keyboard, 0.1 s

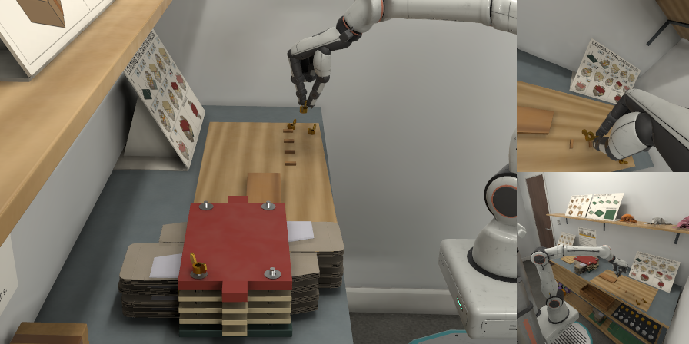R 120 575 1664, -7 100 4, -87 -8 49, 0, tips 21 52 178, 24 72 178, 9 64 92, -15 60 81, -31 59 74. Base. Camera 759, 0 42 91, 100 -1 0

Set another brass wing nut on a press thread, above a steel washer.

> a11 s21 q1
